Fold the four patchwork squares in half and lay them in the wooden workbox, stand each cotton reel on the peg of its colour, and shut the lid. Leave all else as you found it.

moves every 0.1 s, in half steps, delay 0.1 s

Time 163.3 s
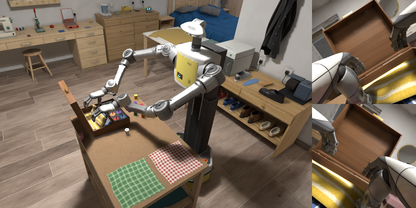C536 R380741565464586465427450453070t512508634i525594635m506594636r488594632e447680672 L400741534452586481573550547070t512492634i525407635m506406635r489406631e515696504

R502488501t501506500i500493500m500493500r500493500 L504490501t501493500i500508500m500507500r500507500
R502482501501500498500t501509500i500490500m500490500r500490500 L506484499501500498500t502490500i500510500m500510500r500510500
R503480499t502510500i500495500m500495500r500495500 L506478499502500497500t502490500i500505500m500510500r500505500
R503474499502500497500t501503500i500495500m500494500r500495500 L503474499503500495500t501497500i500505500m500505500r500505500
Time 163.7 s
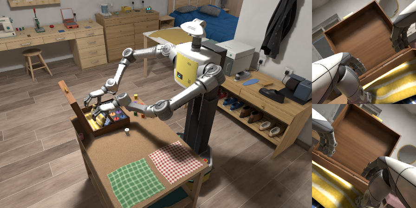C536 R380739566465587465427451453054t513515634i525585635m506586636r488586632e447679673 L401739534453587482573549547053t513484634i525415635m506414635r489414631e515695504

R503472499502500494500t500503500i500497500r500496500e487464494 L501470498503500495500t500497500m500503500r500504500
R498472496504500493500m500498500r500495500e485462490 L498472496504500493500t500497500r500506500
R495480494504500493500t501514498i499493499m500496499r500498500e486470485 L496478495504500493500t501487498i499507499m500504499r500506500
R495486494503500495500t500502500i500499500m500500499 L495484494503500495500t500499500i499500500m500500501r500499500
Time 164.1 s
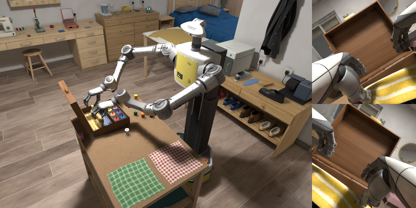C536 R380734565468588466425454452047t513518634i525582635m506582636r488582632e445672672 L401735534456589484575545548046t513480634i525419635m506418635r489419631e514692502

R495488497502500497500i500501500 L496488495502500497500i500499500
R499492497m500501500 Lm500499501r500497500
hold
hold
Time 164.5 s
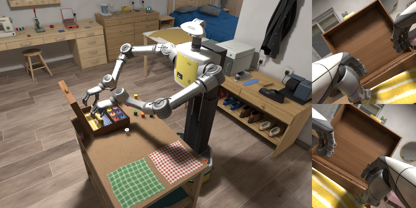C536 R378733565470590468424457451044t514521634i525581635m506581635r488581632e443668671 L399733533459590486576542549044t514479634i525419635m506419636r489418631e513690502

hold
L508494491501506498500
L516492484504510498500e511490466
L524488475505516496500
L532486471504524493500
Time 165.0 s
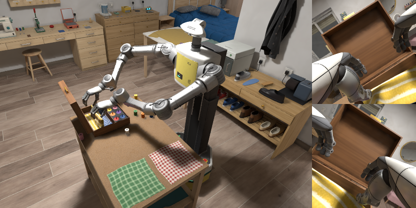C536 R378733565470590468424457451044t514520634i525581635m506581635r488581632e443668671 L400732532459590487578542547044t514479634i525419635m506419636r489418631e514689498

L536484464504530491500
L538484458505534489500
L534488458505536489500e534462424
L531492458502536489500e530454434
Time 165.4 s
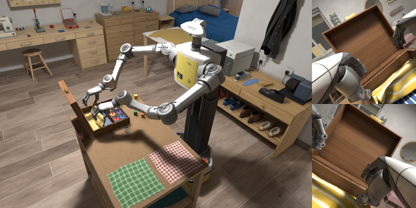C536 R378733564470590468424457451044t514520634i525581635m506581635r488581632e443668671 L407730525464593498588535531044t514479634i525419635m506419636r489418631e521686482

L526496457501536488500
L524498458499536487500
L518500459498538489500
L515500460498538489500
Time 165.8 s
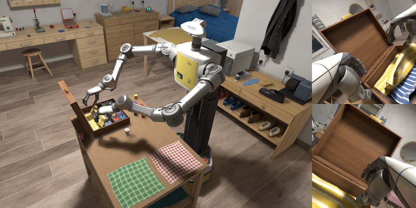C536 R378733565470590468424457451044t514520634i525581635m506581635r488581632e443668671 L413729517472596507596527507044t514479634i525419635m506419636r489418631e527676469

L510502461497536491500
L507502464497536491500
L506504470495536489500e460386524
Re499504497 L504506476496534492500e432352565
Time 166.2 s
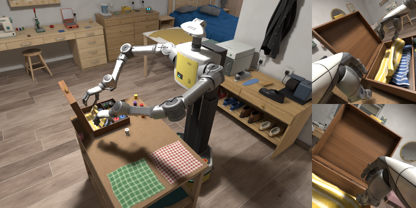C536 R378733564470590468424457451044t514520634i525581635m506581635r488581632e443668671 L415731509482598511596520480044t514479634i525419635m506419636r489418631e527660465

L503512485496528495500e411352614
L498496474494520498500e414378637
L496484473493516500500e441436605
L499488477495518497500e472498549
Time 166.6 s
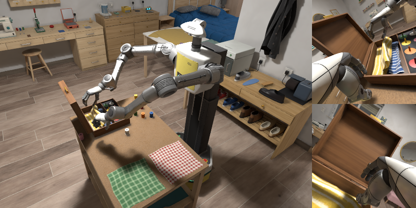C536 R378733565470590468424457451044t514520634i525581635m506581635r488581632e443668671 L414733505487599511590516459044t514479634i525419635m506419636r489418631e512633483

L500506478495524494500e491550503
L498514474493532493500e493582493
L495516475492530494500e495588497
Re499504497 L495514482493526496500e493592507
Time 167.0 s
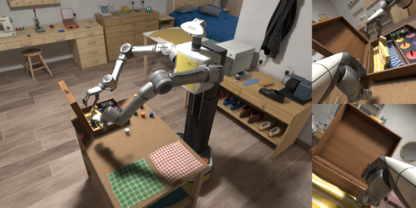C536 R379732564470590468424457451044t514520634i525581635m506581635r488581632e443668671 L412732500491599508582512443044t514479634i525419635m506419636r489418631e510638487

L495508489497520498500e495586511
L498504492498514499500e495574514
L503502495
L506500499500502500500
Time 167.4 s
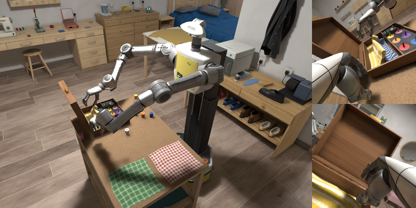C536 R378733565470590468424457451044t514520634i525581635m506581635r488581632e443669671 L410734497495600505572507431044t514479634i525419635m506419636r489418631e509652488

hold
hold
L506498499
hold
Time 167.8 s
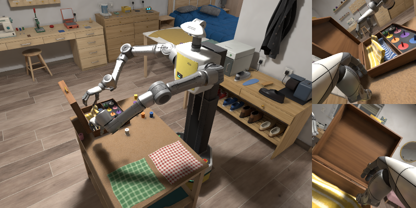C536 R378733565470590468424457451044t514520634i525581635m506581635r488581632e443668671 L410735497495600505571507430044t514479634i525419635m506419636r489418631e508653489

R503496499 L507496500500496500500
R503492499 L509494504500492500500
R503488499501500498500 L514488507502486501500e508472481
R503484499e496494492 L517484511502480501500e514462476
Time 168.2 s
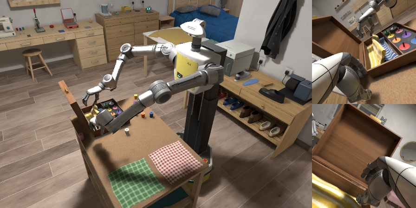C536 R378732565470590468424457451044t514520634i525581635m506581635r488581632e443668671 L411734497495600505574507433044t514479634i525419635m506419636r489418631e509651488

R503480499503500499500e493482493 L516480516503472499500
R504482501504500498500 L517482521504468498500
R503478499502498497500 L515478525503464499500
R502482501503498495500 L514482529503464499500
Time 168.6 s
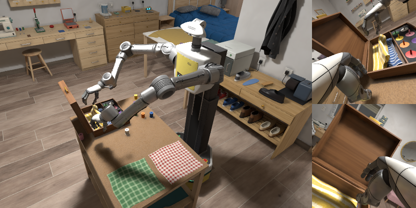C536 R379729564472591469423460450044t514520634i525581635m506581635r488581632e442664671 L413731501494600506586508450044t514479634i525419635m506419636r489418631e512640482

R503484499503500495500 L513484531504464498500
R503488499504500493500 L511486529505464496500
R504492498506500492500 L508488532503464495500
R507492500510500490500 L504490537503464495500
